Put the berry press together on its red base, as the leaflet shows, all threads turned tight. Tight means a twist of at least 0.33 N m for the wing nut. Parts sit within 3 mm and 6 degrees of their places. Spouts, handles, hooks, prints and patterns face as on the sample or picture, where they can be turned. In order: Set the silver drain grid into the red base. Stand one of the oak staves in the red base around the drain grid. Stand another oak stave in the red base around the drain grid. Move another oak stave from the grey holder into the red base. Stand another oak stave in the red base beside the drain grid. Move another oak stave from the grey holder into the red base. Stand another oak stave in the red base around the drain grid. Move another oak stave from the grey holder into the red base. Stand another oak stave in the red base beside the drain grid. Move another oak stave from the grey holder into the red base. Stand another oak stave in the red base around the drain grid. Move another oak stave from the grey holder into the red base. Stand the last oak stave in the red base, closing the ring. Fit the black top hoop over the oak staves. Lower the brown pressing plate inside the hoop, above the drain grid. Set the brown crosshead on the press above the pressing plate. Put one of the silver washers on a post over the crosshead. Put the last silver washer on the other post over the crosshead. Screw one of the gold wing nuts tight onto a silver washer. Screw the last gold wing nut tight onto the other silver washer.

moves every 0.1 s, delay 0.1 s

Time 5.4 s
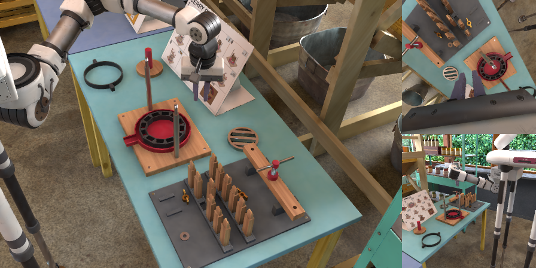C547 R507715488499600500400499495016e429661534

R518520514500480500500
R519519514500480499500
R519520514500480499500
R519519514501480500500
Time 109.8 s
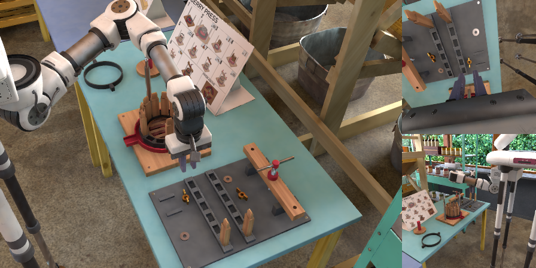C547 R500739440500600500409500459019e458673517

R537505458
R537505458
R535508460
R531513463
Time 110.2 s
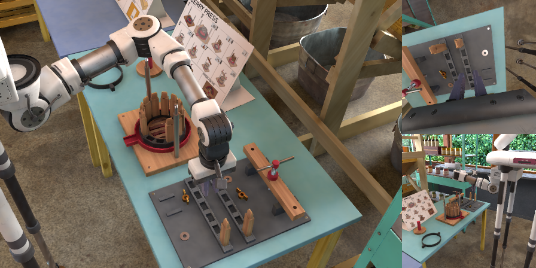C547 R514741422500600500409500459019e472676499

R523518474
R512520487
R504517497
hold
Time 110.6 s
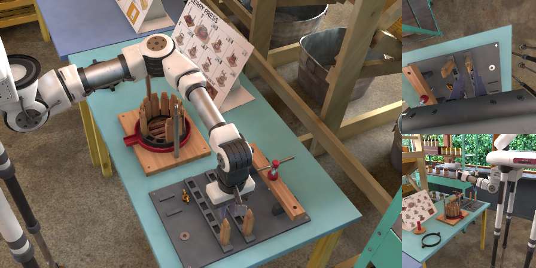C547 R522749412500600500409500459019e477680490

R500502501
hold
hold
R500506500500499500500
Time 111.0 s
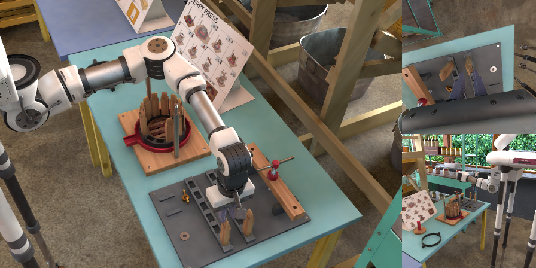C547 R522750412500600499409500459019e477680491

R501512500
R501516500
R500517500
R499515500
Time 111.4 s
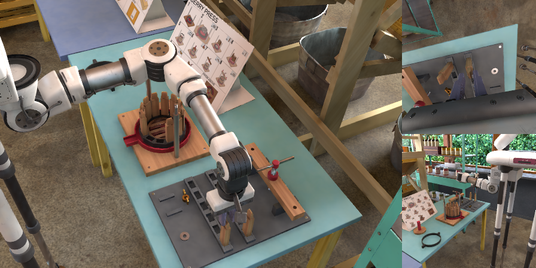C547 R522756412500600499409500458019e477683490

R500512500
R500507500
hold
hold
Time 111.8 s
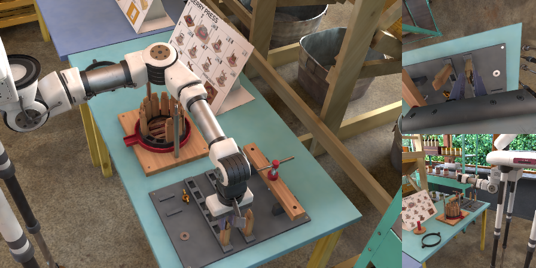C547 R522759412500600500409500458019e477685490

R500500500499499500481
hold
R500500500500500500500
hold
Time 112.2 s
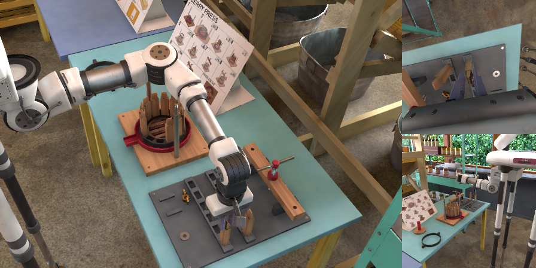C547 R522759412500600499409500458008e477685491

hold
hold
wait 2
R500490500
R499479501
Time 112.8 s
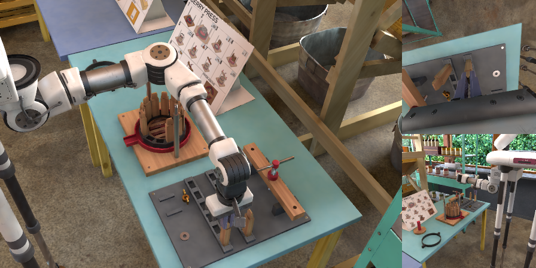C547 R522758412500600499409500458006e477684490

R493472508500498500500
R486472517500497500500e488487520
R476478529500495501500
R468484539500493501500
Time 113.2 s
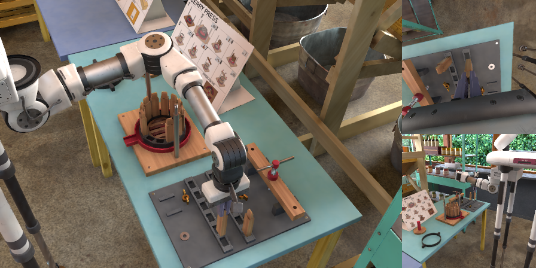C547 R517747419500600499411500454006e473679498

R463489544500492501500
R462490544500492500500
R463490544500492500500
R463489544500492501500
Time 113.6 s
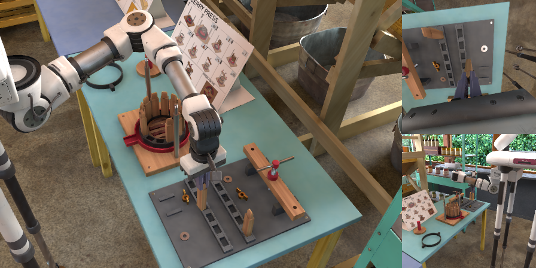C547 R502743437501600499417500444006e458674517

R463490544500493501500
R463490544500493501500
R463490545501492501500
R463490545500492501500
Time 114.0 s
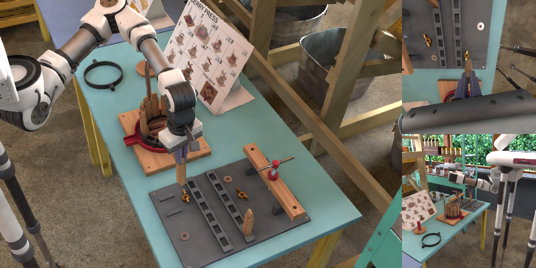C547 R487738456500600499423500436006e437670532

R465492545500492500500
R467494547500492500500e437503521
R470498549500492501500
R473502552500493501500
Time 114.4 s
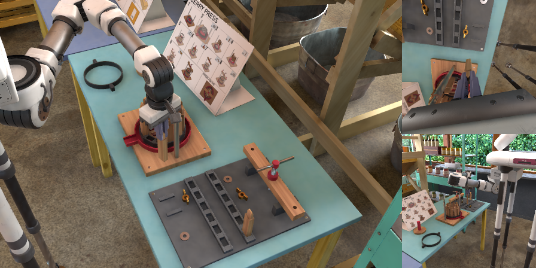C547 R474736476500600499431499427006e411671542

R477506553501493500500
R481510553501492500500
R484516550500493500500
R487520543500494501500
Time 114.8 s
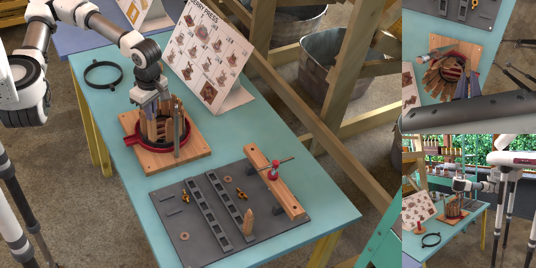C547 R467740498500600499439499421006e388675544

R492522526501496500500
R497521510501498500500
R500514501
hold
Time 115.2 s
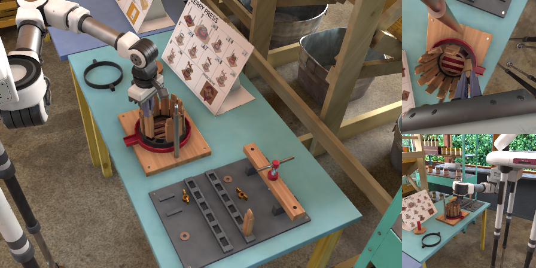C547 R465748505500600499442499419006e383679544

R500500500
hold
R500500500
hold
R500502500
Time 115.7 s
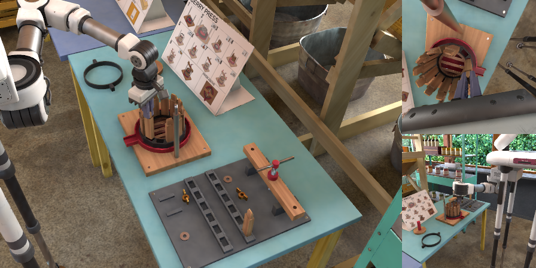C547 R465748505500600499442500419006e383679544

R500505500
R500507500
R500509500
R500511500
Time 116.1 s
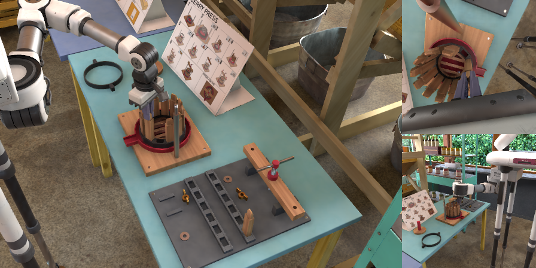C547 R465751505500600499442499419006e384680545

R500514500
R500516500
R500516500
R500513500
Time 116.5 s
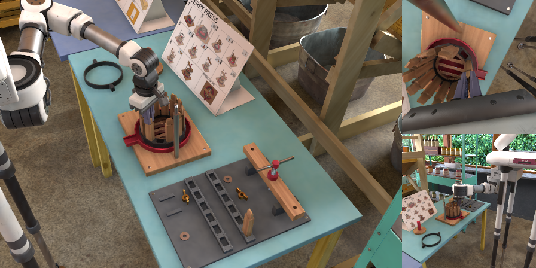C547 R465755505500600499442500419006e385682545

hold
R500509500
R500504500
R500501500
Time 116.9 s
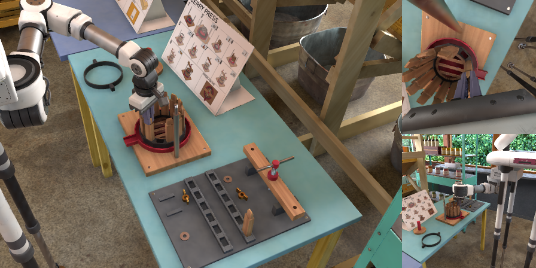C547 R465755505501600499442500419006e384682545

hold
hold
R500501500500500500510
hold
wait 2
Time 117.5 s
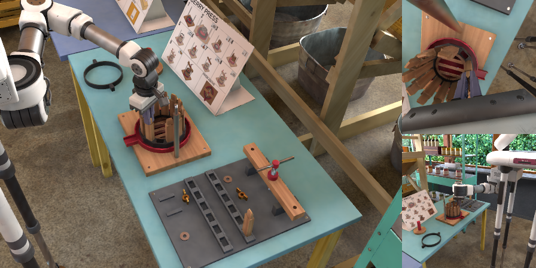C547 R465755505500600499442500418016e384682545

R500499500
R500490500
R500480500500501500503
R502470497e498489499
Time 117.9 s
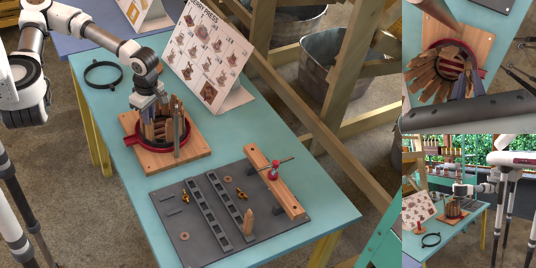C547 R465751505500600499442500419019e384680545

R505465491500501500500
R512468477500503500500
R519473464500505500500
R524481456500507500500
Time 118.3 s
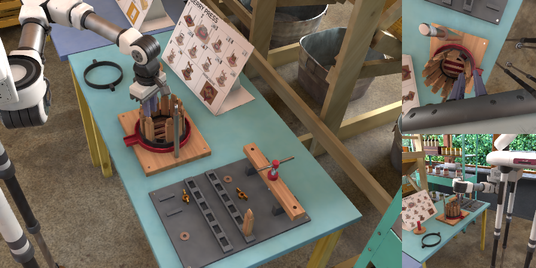C547 R469738496500600499438500421019e392674544

R527486454500507500500
R530491453500507500500
R532494454499507500500
R534498456499507500500
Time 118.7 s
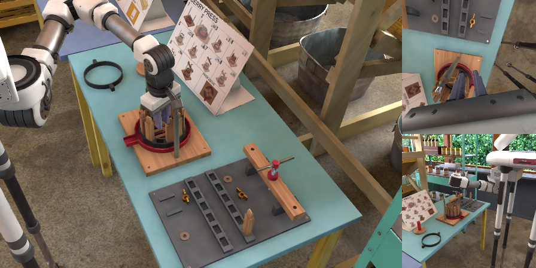C547 R480734476500600500431500428019e416669540

R537500458500507500500
R539503460500507500500
R541506462500507499500
R542508464500507499500
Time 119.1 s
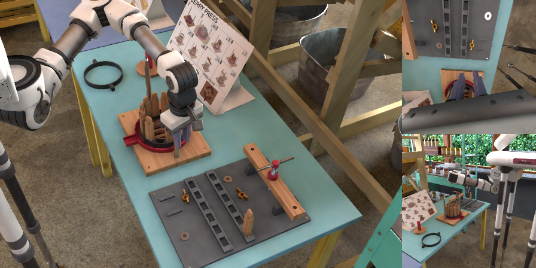C547 R496735459500600499424500435019e439669530

R542508464500506500500
R542508464500506500500
R542508464500507499500
R542508464500507499500
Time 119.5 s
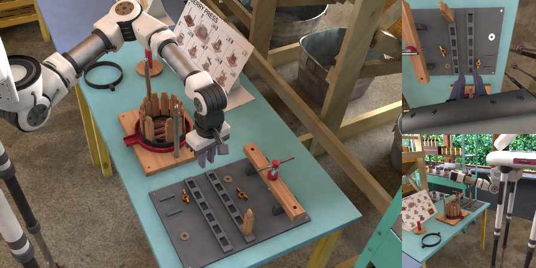C547 R512738443500600500418499443019e458672516

R542507464499507499500
R542507464499507499500
R542508465500507499500
R539513468500506499500
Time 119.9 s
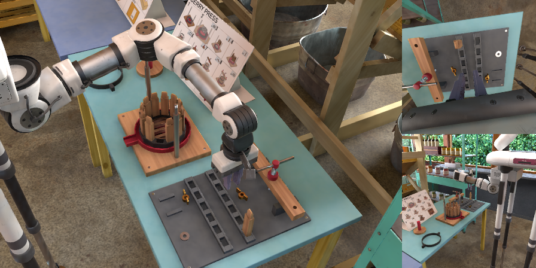C547 R529741428500600499413499451019e472677498

R533518473500505500500
R520521485
R508521495500502499500
R502513501
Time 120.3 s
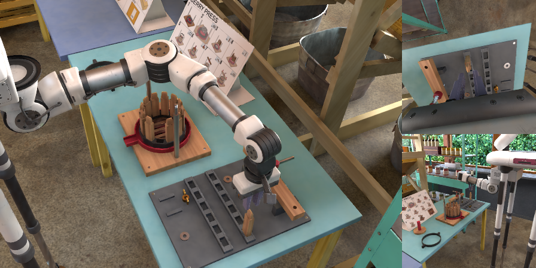C547 R538749420500600499410499456019e478682488

R500505501
hold
hold
R501506500500501500500
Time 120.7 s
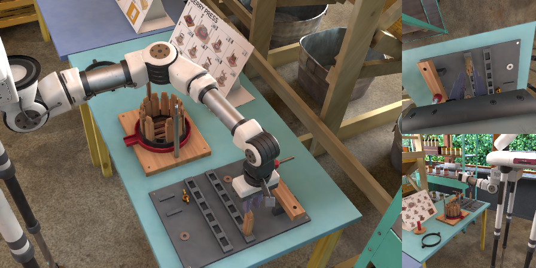C547 R538750420500600499410500456019e478683488

R501512499500502500500
R501516499500502500500
R500516500
R500515500
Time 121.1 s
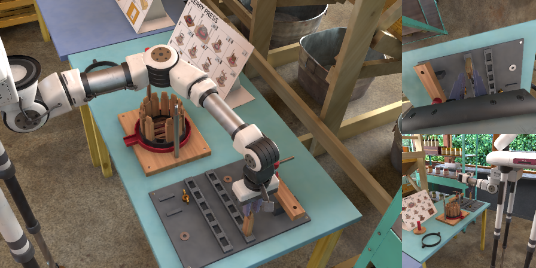C547 R538756420500600499409500458019e478686487

R500513500
R500507500
hold
R500500500
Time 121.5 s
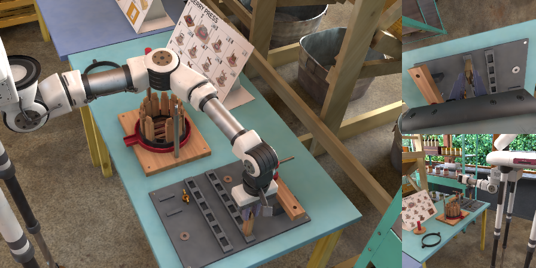C547 R538759420500600499409500458019e479687487

R500500500500500500481
hold
hold
hold
hold
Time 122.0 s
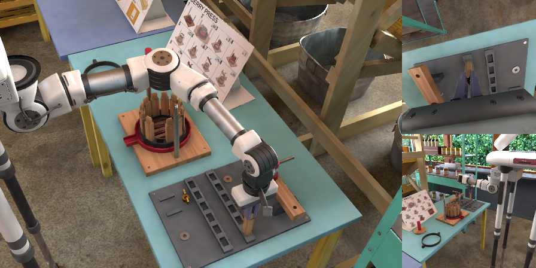C547 R538759420500600499409500458007e479687487

hold
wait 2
R500490500
R499479501
R492471506500497500500
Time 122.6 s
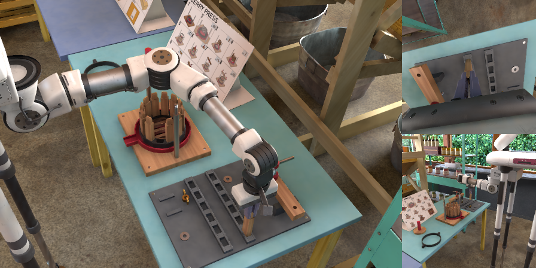C547 R538755420500600499409500458006e478685488

R482472513500494500500
R470478523500490500500
R460485530500486501500
R454488533500485501500
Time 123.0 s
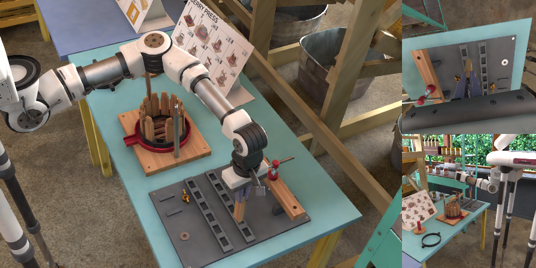C547 R527746428501600499416500446006e471678500

R453489534500485501500e466490544
R453490534500484501500e463490542
R453490534500484501500
R453489534500484501500
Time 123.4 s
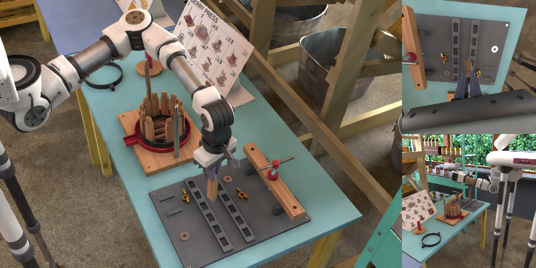C547 R509742443501600499430500429006e457673518

R453489534500484501500
R454490535500484501500
R455490536500485500500
R457492539500485500500
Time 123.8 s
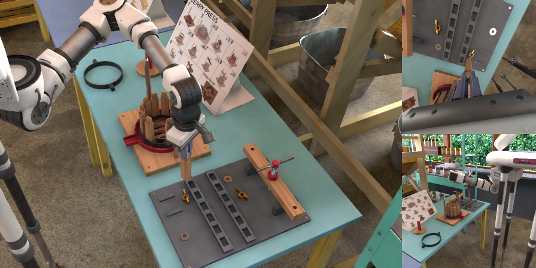C547 R490737458501600500447500415006e437668531

R461495543500484501500
R468499547500484501500
R475503551500484501500
R482506555500485500500
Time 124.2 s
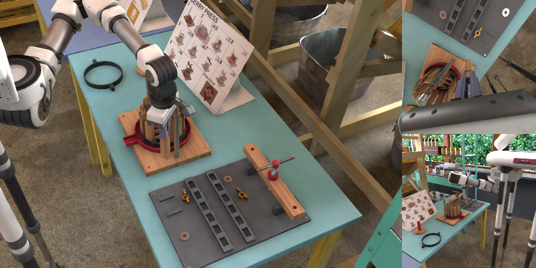C547 R477736478500600499468500405006e412667540

R486510555500485500500
R490515552500486500500e459514506
R493520545500487500500e469514504
R496522528501492500500e484513503
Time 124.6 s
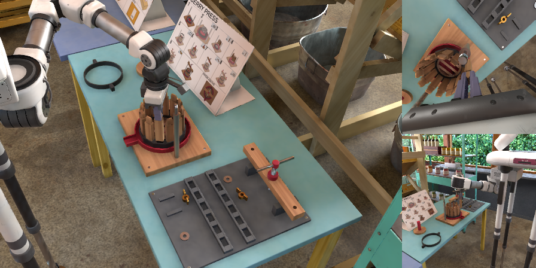C547 R473742499500600499487499401006e394672544

R498521511501497500500e496509502
R500513501
R500505499
hold
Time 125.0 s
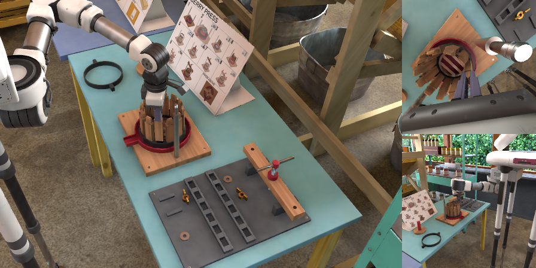C547 R473748502501600499490500400006e393674544

R500500500
hold
R500503500
R500506500
R500509500
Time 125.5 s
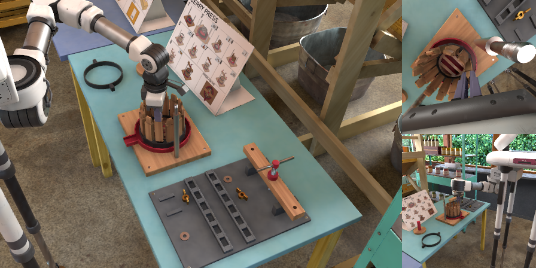C547 R473749502501600499490500400006e394675544

R500510500
R501512500
R500515500
R500517500
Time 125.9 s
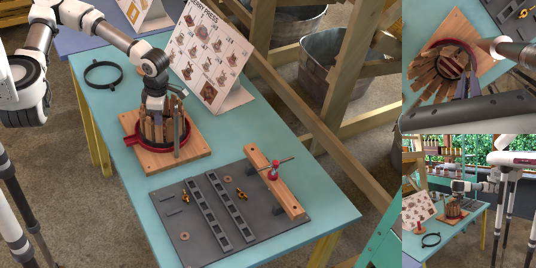C547 R473754502501600499490499400006e394677545

R500516500
R500512500
R500511500
R500507500
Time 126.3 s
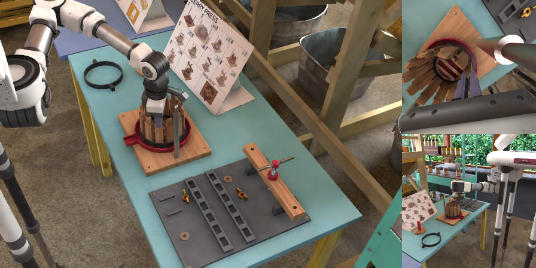C547 R473755502501600500490500400006e395677545

R500502500
R500501500
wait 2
R500501500500500500510
hold
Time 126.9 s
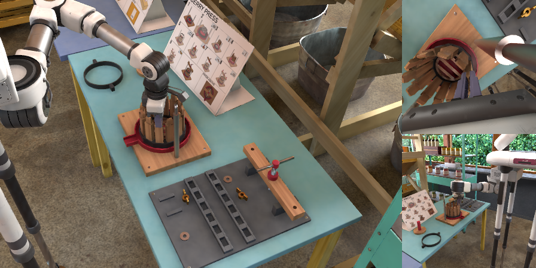C547 R473755502501600500490500400006e395677545

hold
hold
hold
hold
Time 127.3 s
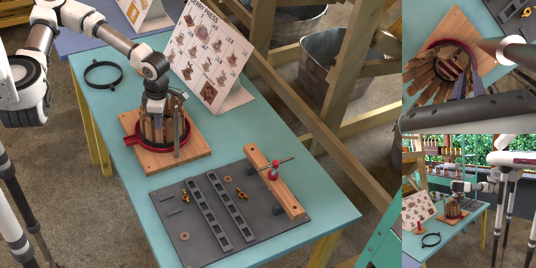C547 R473755502501600499490500400016e395677545

R500494500
R500485500
R497476504500501500509
R493471511500503500500
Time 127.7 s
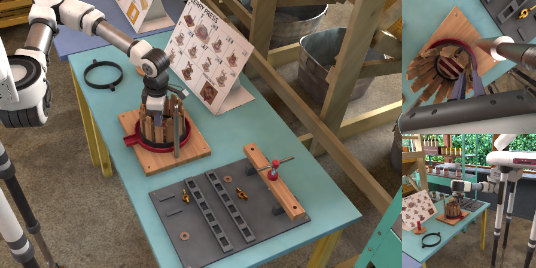C547 R472750502501600499490500401016e393675544

R486472522500505500500
R477477535500508500500
R471482543500510500500
R469485546500511501500
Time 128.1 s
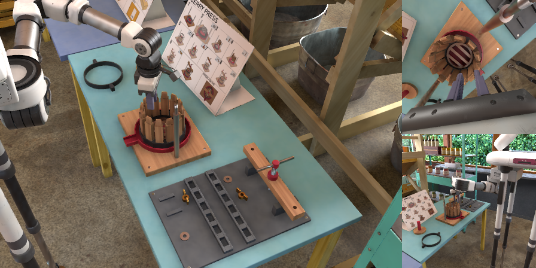C547 R464740515501600499479500402025e378671542

R470488546500512501500
R470492547500512500500e462508489
R469497547500511500500e465511489
R468502547500511500500e469511489
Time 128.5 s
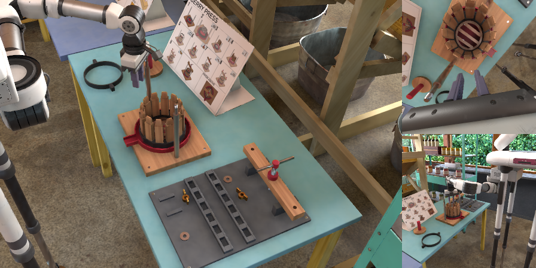C547 R453736535501600499464499407025e361674538

R469508547501511500500e474512490
R470514546501511500500
R470518545501511501500
R471519545500511501500
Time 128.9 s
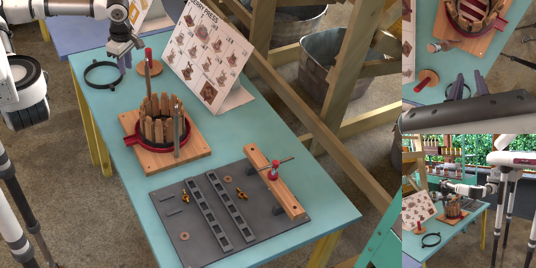C547 R441741554501600499449500414025e352679534

R471521544500511500500
R471521544501511500500
R470521544501511500500
R471521545501511500500
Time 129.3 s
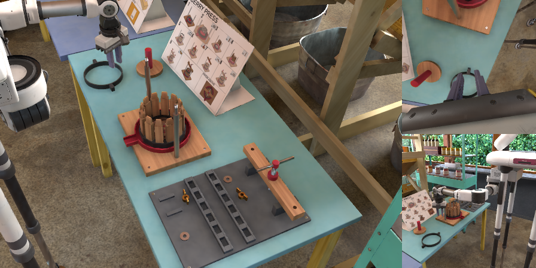C547 R429749573501600499437500423025e348685533

R471522544500511500500
R471521544500511500500
R471521544501511500500
R471521544501511500500
